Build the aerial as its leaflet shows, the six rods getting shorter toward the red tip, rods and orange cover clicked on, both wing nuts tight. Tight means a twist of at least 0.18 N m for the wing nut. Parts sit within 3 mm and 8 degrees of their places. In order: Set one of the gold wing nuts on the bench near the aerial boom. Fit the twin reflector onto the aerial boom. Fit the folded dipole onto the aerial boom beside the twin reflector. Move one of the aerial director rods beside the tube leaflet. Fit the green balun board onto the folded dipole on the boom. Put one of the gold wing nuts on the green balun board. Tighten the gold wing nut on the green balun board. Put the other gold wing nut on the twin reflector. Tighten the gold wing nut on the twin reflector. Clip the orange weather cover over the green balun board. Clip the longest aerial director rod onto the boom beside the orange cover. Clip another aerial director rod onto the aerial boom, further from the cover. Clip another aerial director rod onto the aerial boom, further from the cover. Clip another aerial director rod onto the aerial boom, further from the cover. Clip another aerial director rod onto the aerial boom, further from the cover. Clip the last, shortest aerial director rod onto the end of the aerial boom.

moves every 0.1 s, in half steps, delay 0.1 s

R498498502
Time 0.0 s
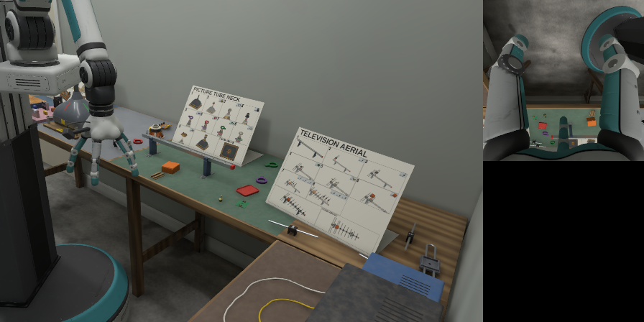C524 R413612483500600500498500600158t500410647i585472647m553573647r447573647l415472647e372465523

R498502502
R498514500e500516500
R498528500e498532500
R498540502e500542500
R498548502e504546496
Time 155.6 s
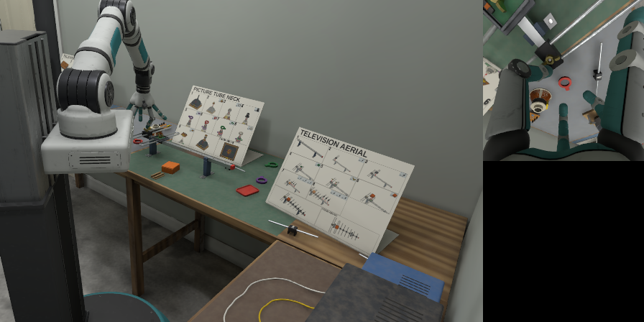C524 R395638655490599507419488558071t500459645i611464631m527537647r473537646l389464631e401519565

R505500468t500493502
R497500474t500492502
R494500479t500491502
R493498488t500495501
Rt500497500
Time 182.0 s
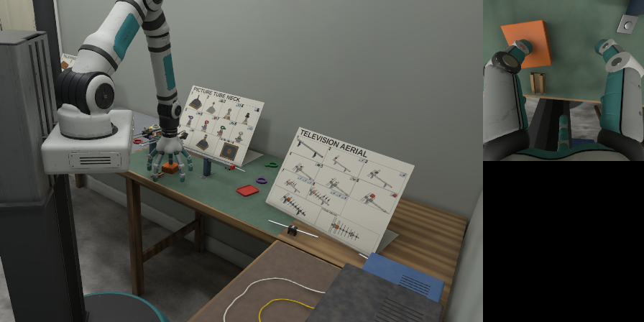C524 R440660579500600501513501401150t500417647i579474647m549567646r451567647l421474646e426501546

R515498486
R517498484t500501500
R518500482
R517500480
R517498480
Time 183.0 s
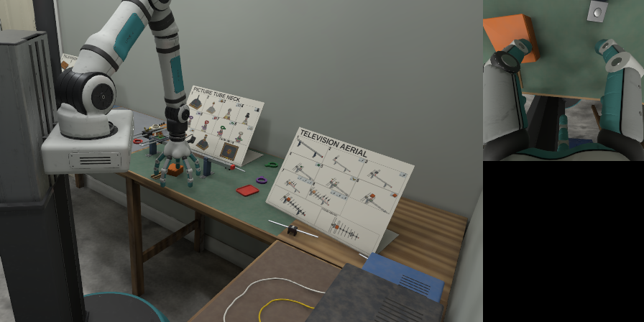C524 R449660570500600501513501401150t500416646i579474647m549567646r451567647l421474646e433500542

R511500476
R511500476
R509498476t500502501
R508498473
R508500473
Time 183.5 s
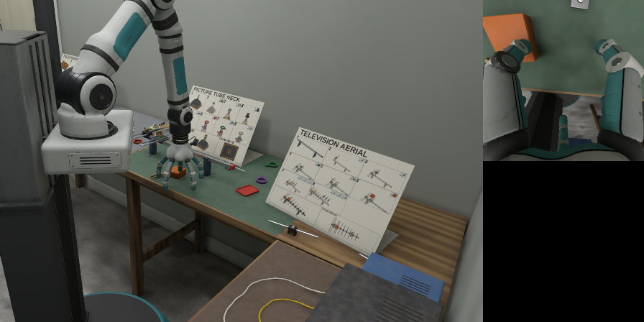C524 R452660563500600501513501401150t500417647i579474647m549567646r451567647l421474646e436499539

R508500475
R506500475
R506500473
R506500475t500503500
R506500481
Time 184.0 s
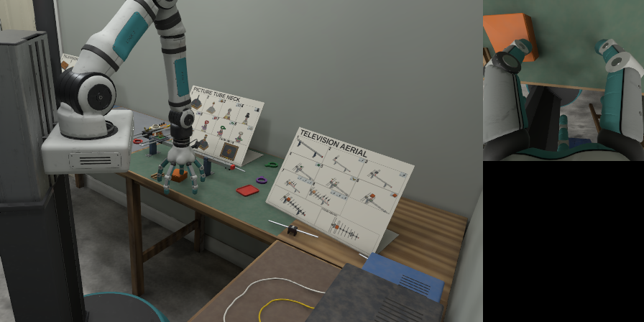C524 R454660557500600502513502401150t500416647i579474647m549567646r451567647l421474646e438498536

R503496489
R500492494t500502501
R499486498t500500501
R499482498t500498500
R499484498
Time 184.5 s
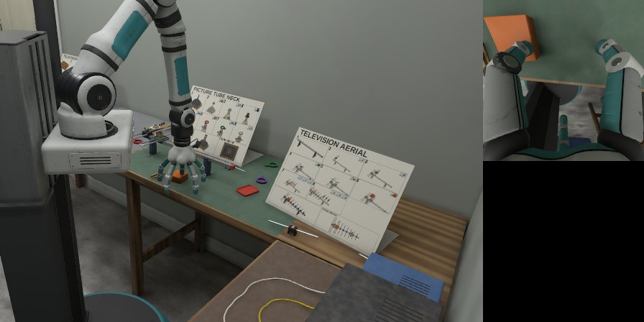C524 R455658555500600501513501401149t500419647i579474647m549567646r451567647l421474646e438497534

R501488498
hold
hold
hold
R495490511500486500500
R492480525500474500500
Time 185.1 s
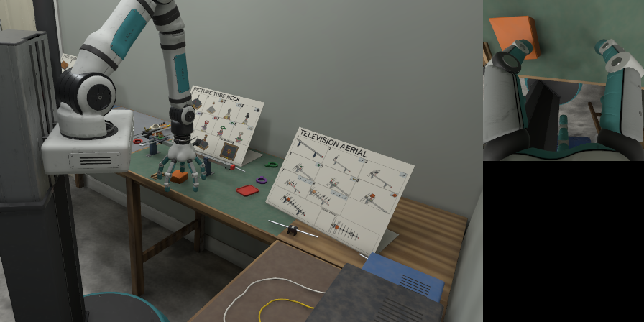C524 R455656555500600501514501401150t500417647i579474647m549567646r451567647l421474646e436495533

R490480533500464500500
R489484536500456500500t500502500i498500500m499498500r501498500l502501500
R488486538500450500500t500505500i495501500m497495500r503496500l506502500
R491486537500448500500t500508500i492503500m495493500r505493500l509503500
R491486537502446499500t500510500i490503500m494492500r506492500l510503500
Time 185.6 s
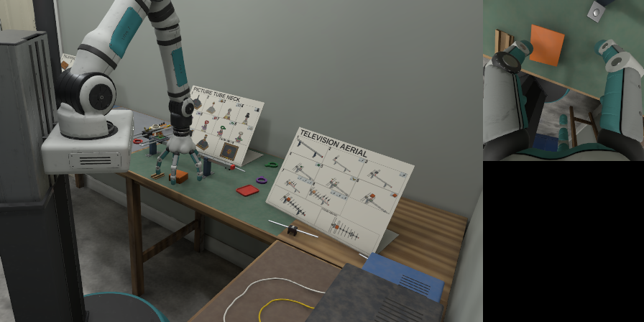C524 R452652565500600500548500412145t500419647i577475647m547565647r452565647l423475646e432494534

R488486538502446501500t500508500i489504500m493491500r506491500l510503500
R488488538500450500500t500506500i489504500m493491500r507491500l511504500
R489492536500456500500t500505500i489504500m493490500r507490500l511504500
R490500533500464500500t500506500i489503500m493490500r507490500l511504500
R492508527500474500500t500507500i489503500m493490500r507490500l511504500
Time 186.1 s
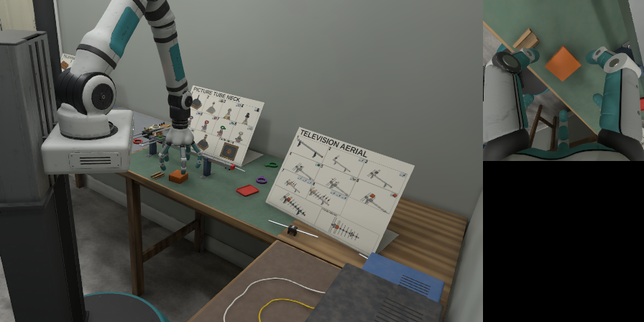C524 R449649577500600501586500448114t500431647i560481647m537551646r463551647l440481646e428495538

R495508515502488501500t500508500i489503500m493490500r507491500l511504500
R499504502t500508500i489504500m493491500r507491500l512504500
R501500498t500509500i495502500m497496500r503496500l505501500
R499500498500500500500t500509500i495502500m497496500r503496500l505501500
Rt500510500i497501500r502497500
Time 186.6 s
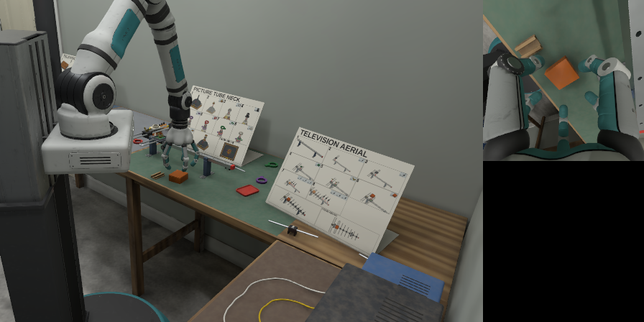C524 R449651580500600501590501456088t500442647i547485647m528539647r471540647l454485646e428496540

Rt500501500i498501500r501498500
Rt500504499i492502499m495493499r505493499l508503499
Rt500502500i499500500m500499500r501499500l501500500
Rt500501500i499500500m500499500
Rt500505499i496501499m498498499r502497499l503501499
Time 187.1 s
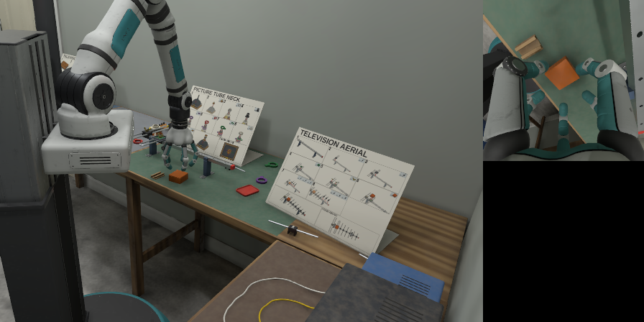C524 R449651580500600501590501456075t500451647i542486646m526535646r474536647l458486646e428496540

Rt500503500i501500500m501502500r499501500l498500500
hold
hold
R501516498
R501532498
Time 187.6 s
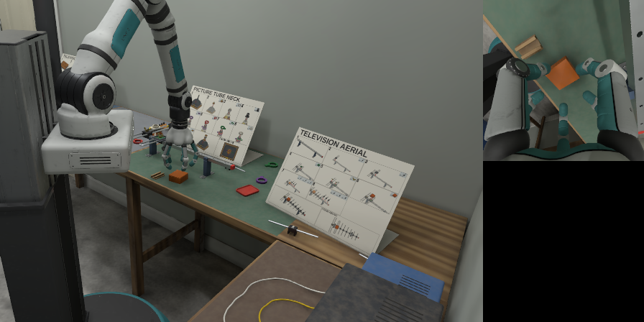C524 R449652580500600501590501456075t500454647i543486646m527537646r473536646l456486646e429497541

R499542498
R499542498
R499534498
R498524499
R499512498
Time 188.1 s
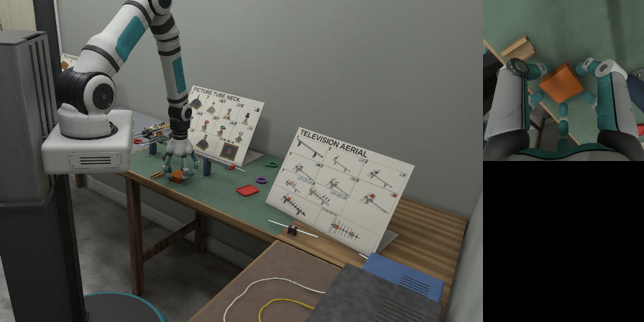C524 R449662580499600501590501456075t500454647i543486646m527537646r473537646l456486646e432503546

R499502498
hold
Rt500502500i499500500m499499500r501499500l501500500
Rt500505500i496501500m497496500r503496500l504501500
hold
Rt500505500i496501500r503496500l504501500
Rt500505500i496502500m498496500r503496500l504501500
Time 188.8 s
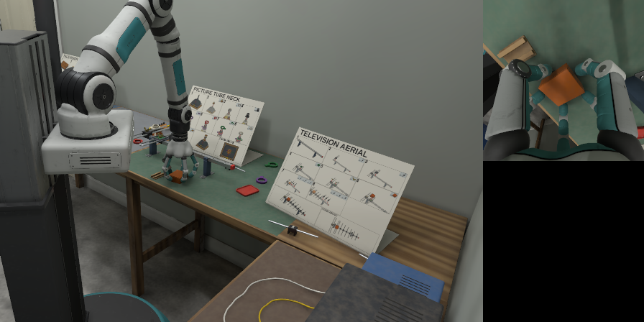C524 R449663580500600501590501456067t500458647i540487646m524534646r476533646l459487646e432505547

Rt500505500i496502500m498497500r503496500l504501500
Rt500505500i496501500m498497500r503496500l504501500
Rt500505500i496501500m497497500r503496500l504501500
Rt500499500i496501500m497497500r499500500l504501500
Rt500499500i501500500m499499500l504501500
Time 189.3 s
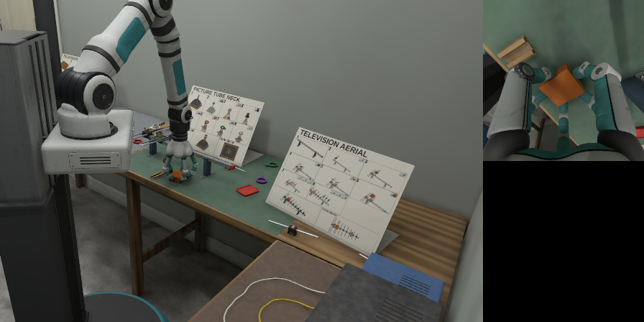C524 R449663580500600501590501456058t500463647i535489647m521530647r478530647l464488647e432505547

Rt500508497i492503497m495493497r506491496l508503497
Rt500521492i475508489m485479489r517477488l524508489
Rt500531485i461512477m477468478r524467477l537512478
Rt500532483i459512475m478466476r523466475l540513475
Rt500532482i460512474m485468479r515467478
Rt500533482m493468482r507467482
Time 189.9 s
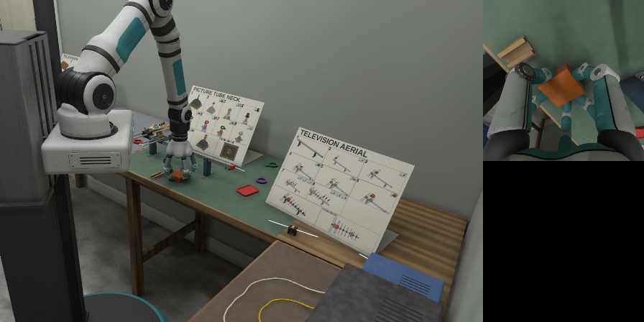C524 R449663580500600501590501456045t500465646i533490646m509527643r491527643l467489645e432505547

Rm497468483r503466483l539512475
Rt500532482m498467483r503465482
Rm498466483r502465482
R501494498i460512474m500466483r502464481l540513474
R501474498m501465483r500464482
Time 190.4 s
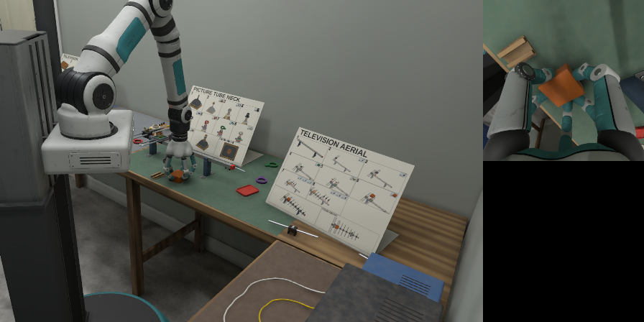C524 R449663580500600501590501456045t500465646i533490645m509527643r491527643l467489645e432505547

R498448499
R493424508501504498500i460513473m503465483r498463482
R485412521500506500500m504464484r497463482
R476418539500506500500t500533482i460514473m505464484r495462482l540514473
R468430557500506500500m507464484r494462482l540515473
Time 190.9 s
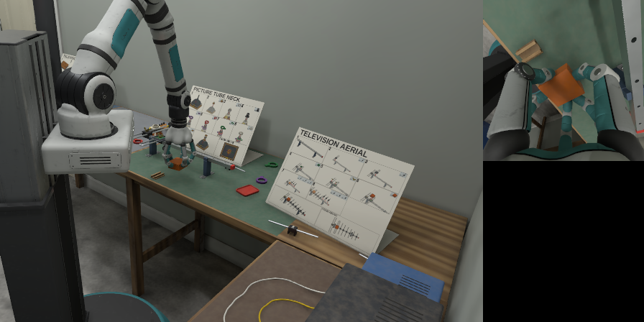C524 R447648582500600501589500454045t500465646i533490645m509527643r491526643l467489645e426495539

R460450571500506500500
R455466580500506500500i460514472m508463483r493461482
R454476582499508502500
R454480584499508502500
R452482584500506500500
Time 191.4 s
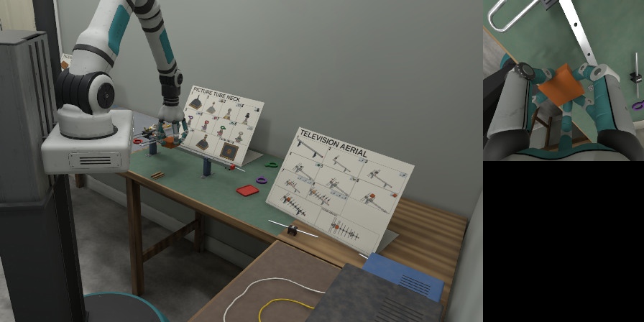C524 R437635602500600501585500448045t500465646i533490645m509527643r491527643l467490645e417493540

R452482584502506501500
R454484584502506501500
R457488581502506501500
R464498562
R475508541502502501500t500533481i459514472m509463484r493462483l540514472
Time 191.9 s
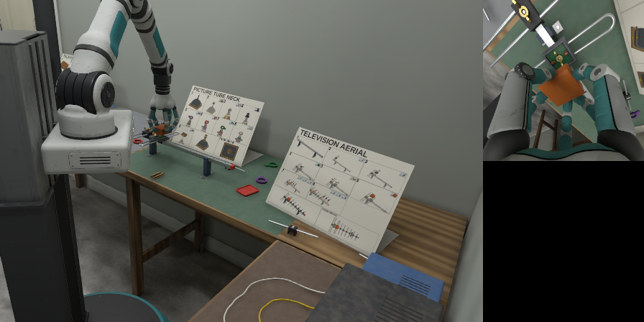C524 R423631628500600501582500443045t500465646i533490645m509527643r491527643l467490645e411502552

R488508519
R496504505
hold
hold
hold
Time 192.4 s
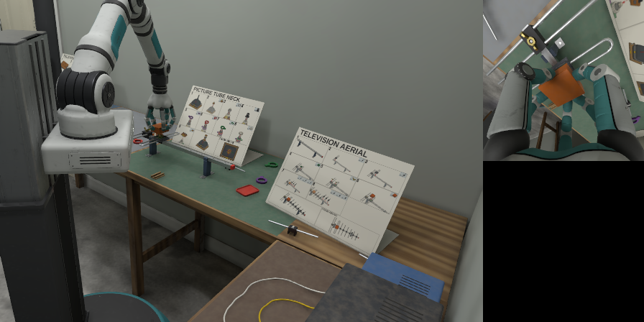C524 R420633632500600501582500442045t500465646i533490645m509527643r491527644l467490645e410504554

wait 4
R501504498498498499500
R501512498498498501500i458513471m509464485r492462483l541514472
R501514498
R501514498
R500514500
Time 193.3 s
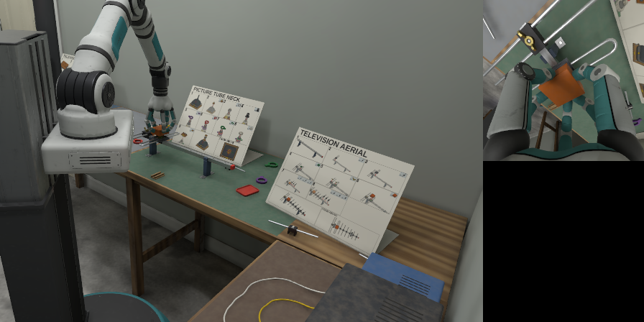C524 R421636632500600500582500443045t500465646i533490645m509527643r491527644l467490645e411506556

R500514500
R499514498
R499516496
R499516498
R501514498i458512471r492463484l541513472
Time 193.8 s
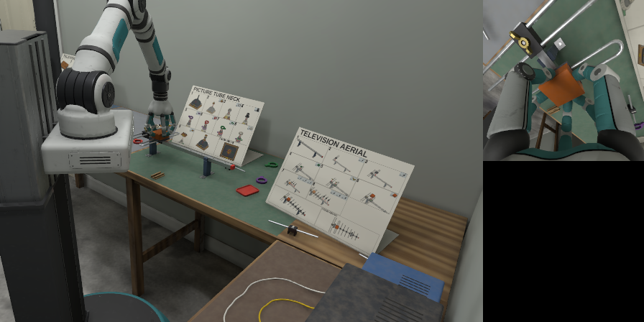C524 R421640632500600500582500443045t500465646i533490645m509527643r491527644l467490645e411508557

R499516498
R499520498t500533481i459512472l541512473
R499520496t500532483i461512476m488469479r513468478l538512476
hold
hold
R501508496t500516494i478506491m493483492r508483492l521506491
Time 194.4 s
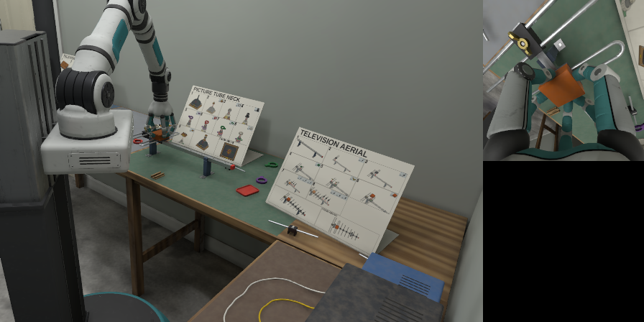C524 R421641633499600501582501443045t500466645i533491645m508528643r492528643l467490645e411509558

R501498496t500499500i499500500m501499500r499499500l501500500
R501498496i500499500m501500500r499500500l500499500
R499498496t500499500m502500500r499500500
Ri500500499r499499500l501500500
Rt500499500m502499500r498499500l500500499
Rt500496500i503499500m504503501r495503501l496499500
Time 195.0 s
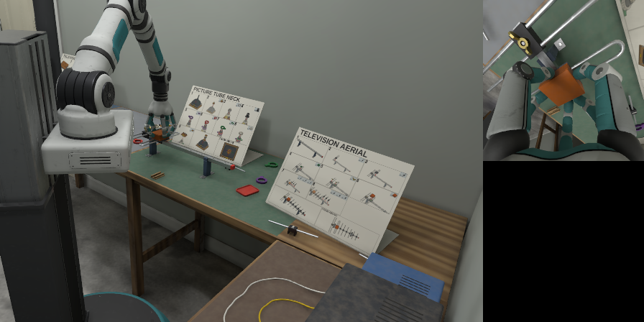C524 R421641632499600500582501443050t500463646i536490645m510530643r491530644l465489646e411509558

Rt500490500i509496501m512510502r487510502l491497501
Rt500490500i510495501m516510502r483510502l490496501
Rt500495501i507497501m513506502r487506502l494498501
Ri502499500m508501501r493501501l498499500
Rt500501500
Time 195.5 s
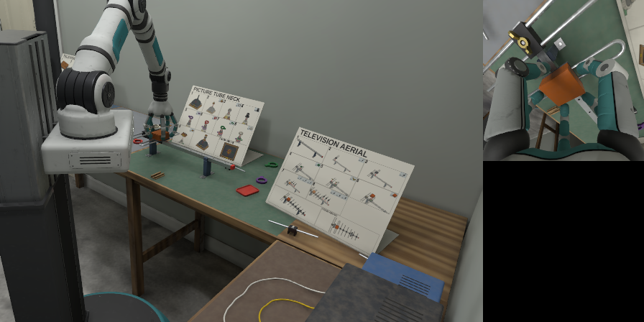C524 R421641632500600500582500443076t500453647i545486646m525538646r474538646l456486646e411509558

Ri499500500
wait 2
R498470499500496500500
R493442502500492500500
R462436514500482500500
R429450529500470500500t500501500i499500500m500499500r501498500l501500500
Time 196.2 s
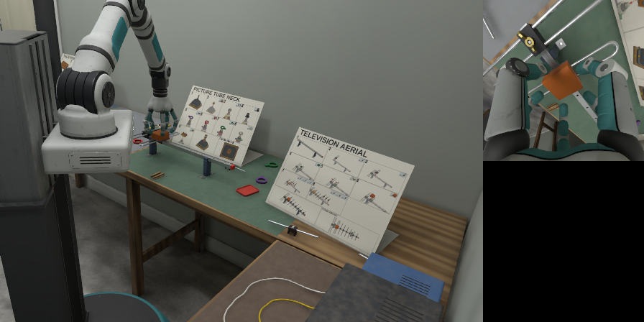C524 R419633633500600500585500447076t500454646i544486646m527537646r473537647l456486646e409504554

R409470537500462500500t500505500i496501500m498496500r503496500l505501500
R404486540500458500500t500508500i492503500m495493500r505493500l508502500
R402494541500454500500t500510500i490503500m494491500r506491500l510503500
R400498541500450500500t500511500i489504500m493491500r507490500l511504500
R400500541500450500500t500511500i489504500m493491500r507490500l511504500
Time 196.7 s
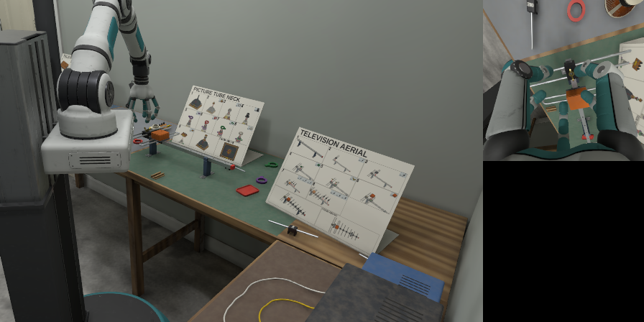C524 R393627645500600500599500484058t500463646i536488646m522530646r478530647l464488646e396510559

R402502541502450501500t500503500i498501500m499498500r501499500l502501500
R406516541501452502500t500508497i488504496m493490496r507490495l512504496
R412534536499454502500t500501500i499500500m500499500r501499500l501500500
R431562527502458501500t500503501i497501501m498498501r502497501l503501501
R452580519502464501500t500500501i501500501r499502501l499500501
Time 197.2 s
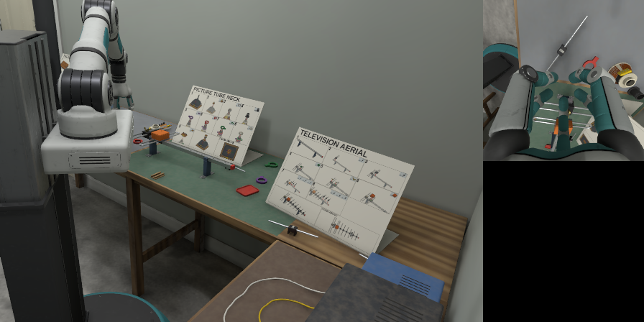C524 R369631655500600499596500527036t500473645i525492645m516521645r485520644l475492645e387522566

R476578510501474502500t500511495i484505492m490487492r510486492l516505492
R493562502501484502500t500501500i499500500m499499500r500499500l501500500
R501536498502492501500t500503499i496501499m497496498r502496499l504501499
R502512499t500509497i489503495m493490495r507491495l511503495
Rt500499501i501500501m501501501r499501501l499500501
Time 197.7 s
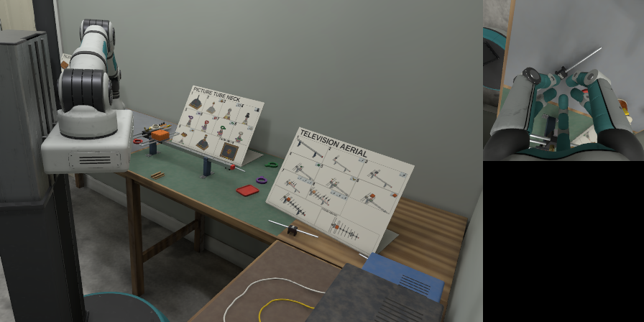C524 R362650658500600500588500548028t500477645i521493644m513518644r488517644l479493644e382537571

R503498497t500495502i506498503m504505503r496506503l494498503
hold
R501498498
Rt500499501
hold
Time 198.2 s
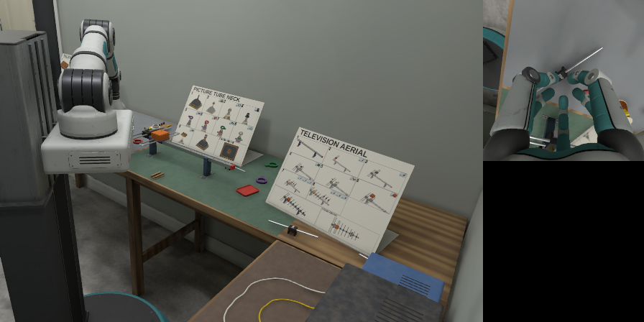C524 R362650658500600500588500547034t500474646i524492646m515520646r485520646l476492646e383537571

R501500496
R500514492
R498530487
R499540489
R500542494
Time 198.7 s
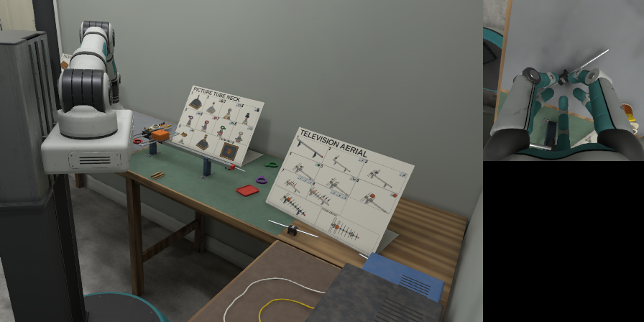C524 R362655657500600500588500547035t500474647i525492646m515521646r485521646l475492646e382538571

R501536496
R501526498
hold
R501502498
Rt500502500i499500500m499499500r501499500l501500500
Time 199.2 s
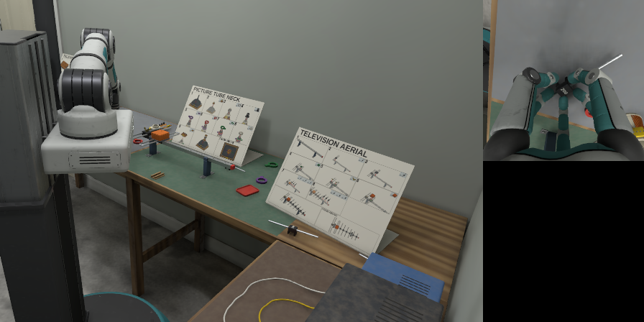C524 R362662656500600500588500547035t500474647i525492646m515521646r485521646l475492646e382543573

Rt500505500i496501500m497497500r503496500l504501500
Rt500505500
Rt500505500i496502500m497497500r503496500l504502500
Rt500505500i495502500m498496500r501498500l504502500
Rt500505500m498496500r500500499l505502500
Rt500505500i495502500m501500500r500500499l505502500
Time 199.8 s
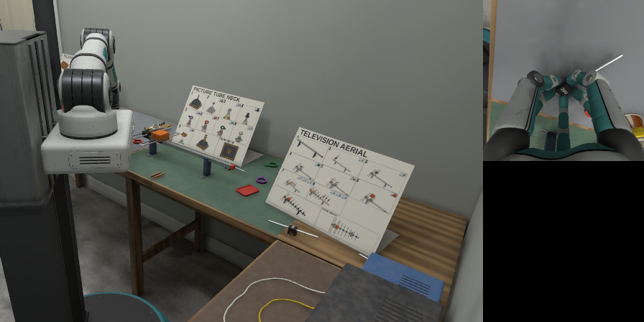C524 R362662656500600500588500547026t500480647i521493647m513518647r487518647l479493647e382544573

Rt500506499i499501499l501501499
Rt500506500m501500499
Rt500505500
Rt500504497i491503496m495493496r504494497l509503496
Rt500514490i476508486m486480487r513481487l524508486
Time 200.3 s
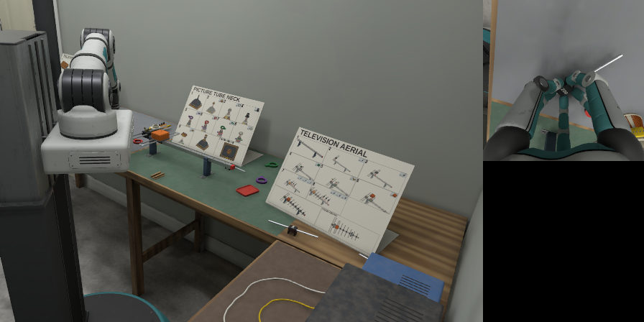C524 R362662656500600500588500547023t500487647i520493647m513519647r487519646l480493647e382544573

Rt500523481i464511473m479470474r520471475l535511474
Rt500526480i462512469m480469472r520469473l537512470
Rm486470476r513471477l537512470
hold
Rm488470476
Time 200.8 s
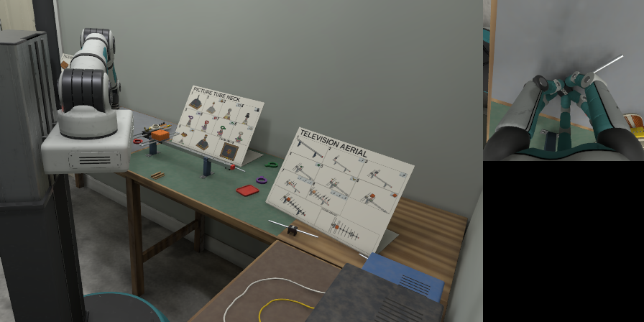C524 R362662656500600500588500547014t500489645i518494646m506516644r493516644l482494646e382544573

Rm488469476r512470477
hold
R501492498500498500500t500526480m489469477r511470478
R501468498500494500500
R503440497500488500500m490468477r510469478
R503412497500472500500
R506398495500458500500t500526479m491468477r509469478l537512469
R520396489500448500500
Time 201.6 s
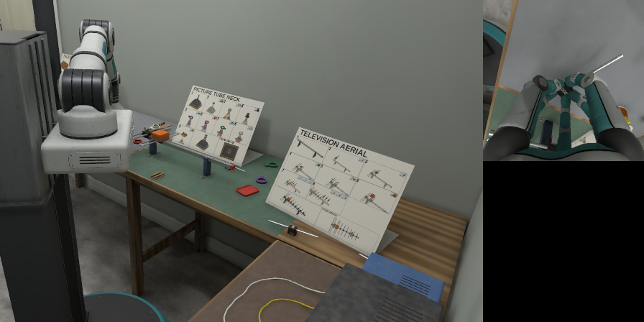C524 R362650656500600500582500558014t500489645i518494646m506516644r493516644l482494646e382535570

R541404481500442500500m492468477r508469478l537513469
R565426472498438499500
R583450460498436499500t500527479i463513469m493468477r507469478
R595474456498432499500r506468479
R599490455500430500500m494467478
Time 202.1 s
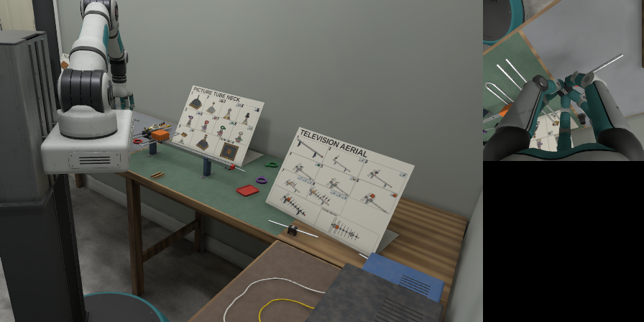C524 R376628650500600500538500592014t500489645i518494646m507516644r493516644l482494646e390515562

R600498453500430500500
R600498453498430499500m495467478r505468479
R600498453498430499500
R600498453500432500500m496467478r504468479
R598500452501434498500
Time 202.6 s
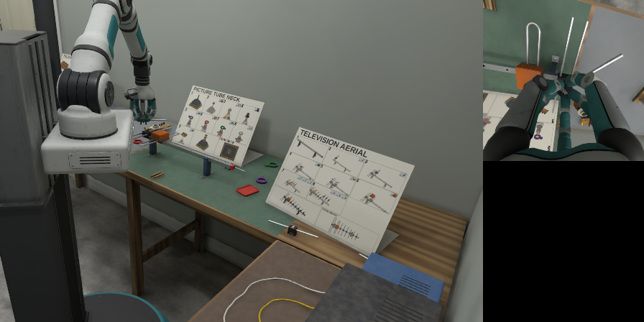C524 R403627637499600500472500596014t500488645i518494646m507516644r493516644l482494646e403504554

R598504452501438498500m497467478r503467479
R596516454499444498500
R586530459499452498500i463514469m498466479r502467479l536514469
R559544472500464500500
R530548484500476500500m499466479r501467480
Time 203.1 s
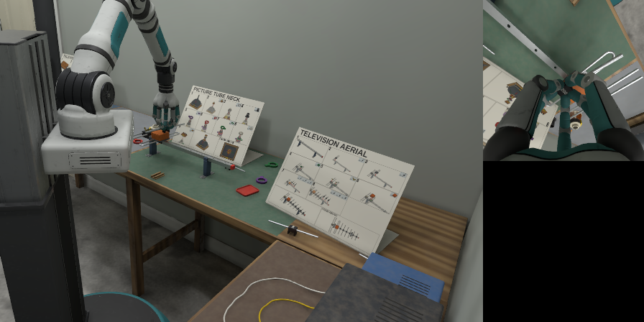C524 R432632624500600500423500564014t500488645i518494646m507515644r493516644l482494646e416502551

R510532495501488498500
R501512498r500467480
hold
Rm500466479r499466480
hold
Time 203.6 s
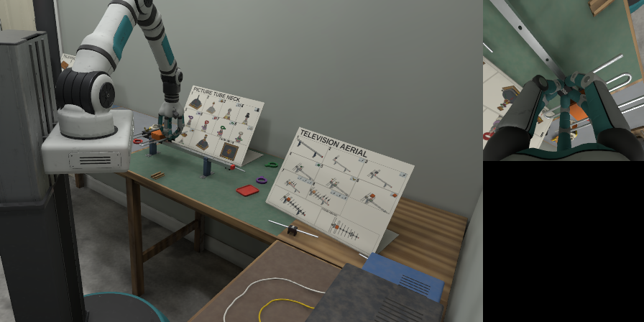C524 R434639623500600500418500558014t500488645i518494646m507515645r493516644l482494646e417504552

R499498498
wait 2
R499504498503496505500
R499512496505492510500
R501516496506496508500
R501518496505498506500t500527478i463514468m501466480r499466480
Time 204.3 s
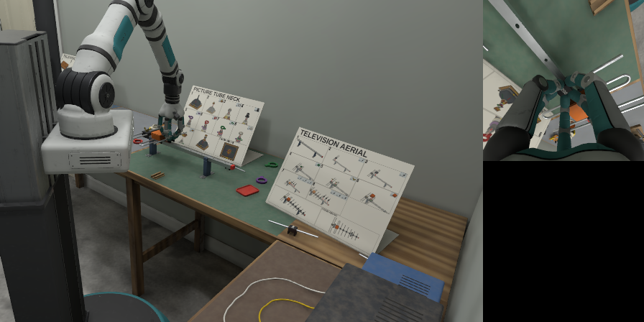C524 R434641623495600502417495555014t500488645i518494646m507515645r492515644l482494646e419505553

R499518496503500503500
R499518498
R499518498
R499516496
R499516496
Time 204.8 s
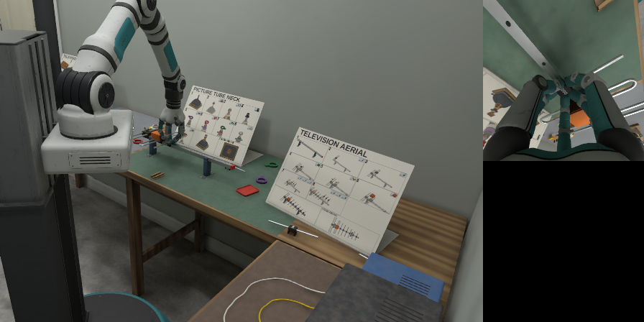C524 R434644623494600505417492555015t500489645i518494646m508516645r492516644l482494646e420506554

Rt500525481i464512470m482471473r517472474l536512470
hold
hold
R499506496t500513492i479507488m491483489r508484489l520507488
R499496496t500499500i499500500m501499500r499499500l501500500
R501496496i500499500m501500500r499500500l500499500
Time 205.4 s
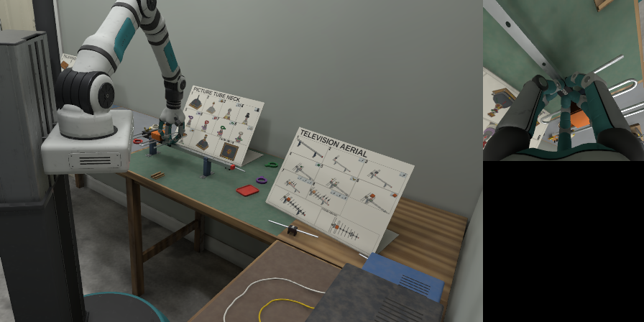C524 R434644623494600504417492555016t500488645i518494646m506517645r493517644l482494646e419506554

R504496495m501499500l501500500
Ri499500499l501500499
R501498496t500500499i499500499m501498499r499499499l501500499
Rt500497500i502499499m502499499r498500499l499499499
Rt500496500
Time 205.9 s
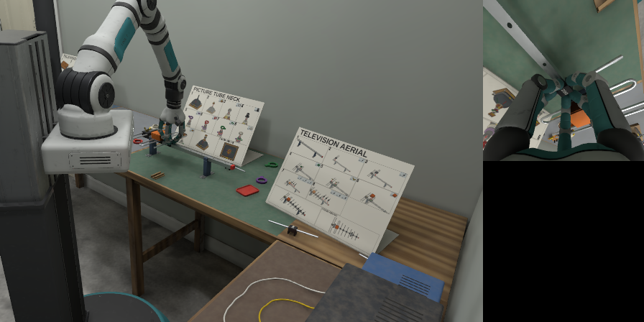C524 R434644623493600504417492555020t500487645i520494646m508520645r492519645l480494646e420506554

Rt500497500m503499498r497500499l499498499
Rt500499500i500500501m502498499
Ri499500500r497499499l500499500
Rt500501500i498501500m501497499
Rm501496499r497498499l501501500
Rr497498500l502501500
R501494498i499500500r497497500
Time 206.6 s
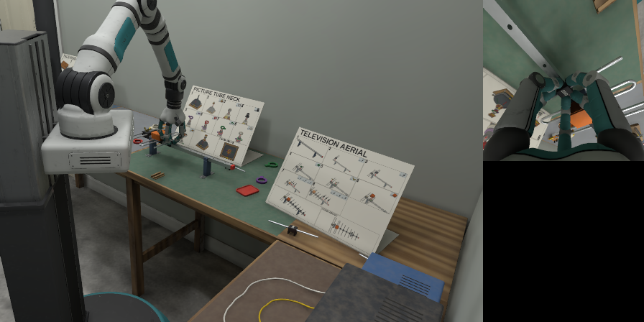C524 R434644623493600504417492555023t500485645i520494646m509521645r491520644l479492646e420506553

R505474497500502500500m501496499l502501500
R516456496498510499500m501495499
R550470488497532497500t500499501m500497500
R579494482495552494500t500495501i501500500m501500501r500501501l500500501
R587506482493562494500t500495501i501500501m501502502r499501502l499500501
